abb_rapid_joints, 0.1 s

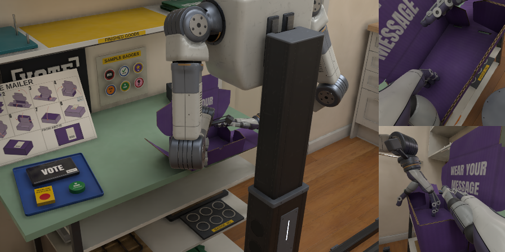R joints -16 24 -11 73 115 -71 -91, 263 -135 859, -17 75 -64, 58 60 55, 30, tips 55 104 74, 27 144 97, 4 153 102, -18 145 97, -39 123 86. L joints -18 13 -44 107 -14 -64 25, 248 28 846, -20 11 -97, -89 38 23, 96, tips 15 15 120, 21 -112 120, 4 -111 119, -12 -112 120, -27 -106 101. Torso joints 927. Base. Camera -900 934 1766, 71 -53 -47, -59 -80 0
T_ROB_R: MoveAbsJ [-16.2,23.6,-11.3,73.1,114.7,-70.7,-91.4], vmax, fine, tool0;
T_ROB_R: g_MoveTo 29.7;
T_ROB_R: Set_thumb [55.2,103.8,74.1];
T_ROB_R: Set_index [26.9,143.8,97.0];
T_ROB_R: Set_middle [3.9,153.3,101.6];
T_ROB_R: Set_ring [-17.7,145.1,97.1];
T_ROB_R: Set_little [-39.1,122.6,85.9];
T_ROB_L: MoveAbsJ [-17.9,13.0,-43.9,107.2,-14.0,-64.1,24.7], vmax, fine, tool0;
T_ROB_L: g_MoveTo 96.0;
T_ROB_L: Set_thumb [15.4,14.7,120.3];
T_ROB_L: Set_index [21.0,-111.9,119.7];
T_ROB_L: Set_middle [4.5,-111.4,119.1];
T_ROB_L: Set_ring [-12.4,-111.6,119.6];
T_ROB_L: Set_little [-27.4,-105.6,101.3];
Set_torso [927.0];
Set_base [0.0,0.0,0.0];

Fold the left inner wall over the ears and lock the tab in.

T_ROB_R: MoveAbsJ [-16.2,22.5,-10.6,71.9,114.2,-69.6,-94.1], vmax, fine, tool0;
T_ROB_R: g_MoveTo 29.5;
T_ROB_R: Set_thumb [55.0,103.9,74.3];
T_ROB_R: Set_index [26.9,143.7,96.2];
T_ROB_R: Set_middle [3.8,153.4,101.5];
T_ROB_R: Set_ring [-17.7,145.1,97.0];
T_ROB_R: Set_little [-41.3,121.6,86.6];
T_ROB_L: MoveAbsJ [-17.1,12.7,-43.7,106.0,-12.6,-65.2,24.1], vmax, fine, tool0;
T_ROB_L: Set_thumb [15.4,15.7,120.3];
T_ROB_L: Set_index [21.0,-112.9,119.7];
T_ROB_L: Set_middle [4.1,-115.5,119.5];
T_ROB_L: Set_ring [-12.5,-111.6,119.6];
T_ROB_L: Set_little [-28.3,-108.5,98.9];
Set_torso [926.0];
Set_base [0.0,0.2,0.0];
